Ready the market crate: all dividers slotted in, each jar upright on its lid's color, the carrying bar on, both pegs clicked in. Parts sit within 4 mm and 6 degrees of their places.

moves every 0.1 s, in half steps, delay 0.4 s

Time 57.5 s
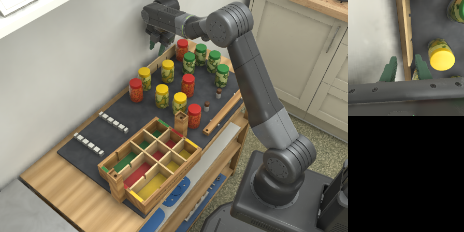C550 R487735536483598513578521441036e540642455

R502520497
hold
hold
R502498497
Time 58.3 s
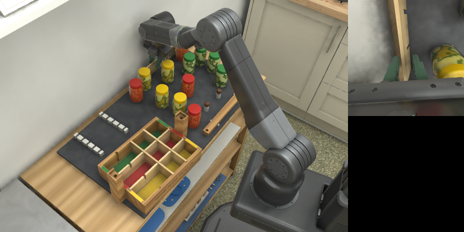C550 R485752536484598511579519441026e536649459

hold
hold
hold
hold
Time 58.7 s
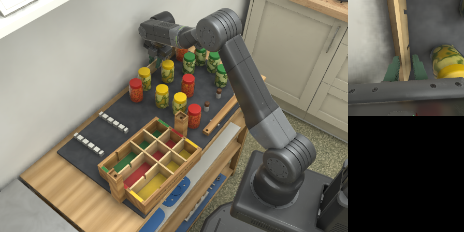C550 R485752536485598511579519441015e536649459

R502474497
R502448497
R503420495
R503404495
R505390496
R504392490501498498500
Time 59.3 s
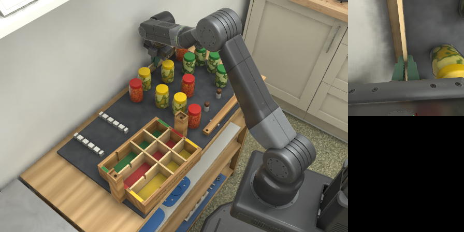C550 R485750536484598511579519441005e536648459

R498408468499492497500
R495430440499482497500
R496464415499474497500
R499494396498470496500
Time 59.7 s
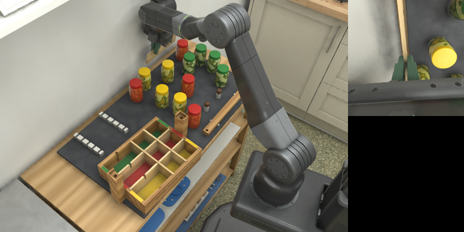C550 R486731535484598511579519441005e540641454

R500510390498468496500
R501512388498468496500
R501512388498468496500
R501514388498468496500
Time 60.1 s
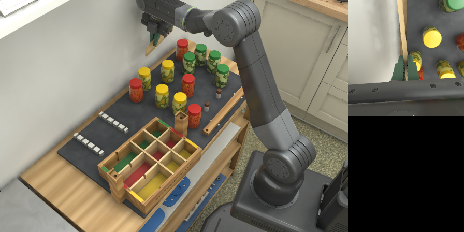C550 R485716524485598510586518451005e544633445

R503514389498468496500
R502512391499468494500
R502512391499468494500
R500512390499468494500
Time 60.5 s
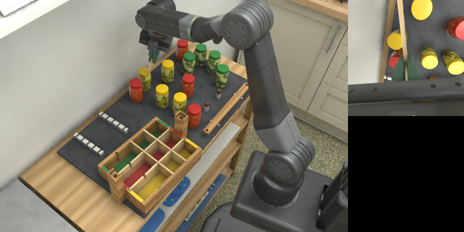C550 R485719501486599505595515473005e549625432

R502512391499468497500
R502512391499468497500
R503512392500466496500
R501514392500466496500
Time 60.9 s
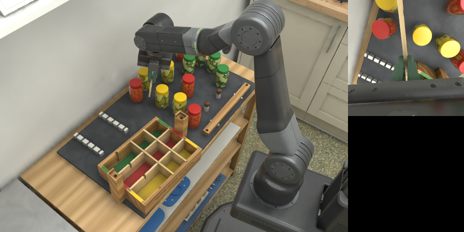C550 R485722474489599501599511500005e553619418

R502514391500468496500
R503512392500468496500
R502512393499468497500
R502512393499468497500
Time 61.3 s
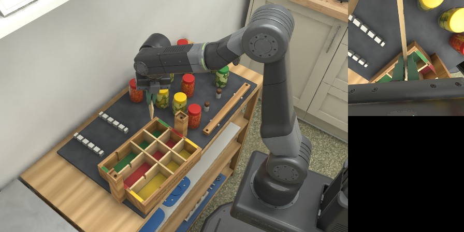C550 R485725453492600499597508521005e555617411

R502512391502468497500
R501512392502468497500
R502514393501468498500
R502514398499470497500
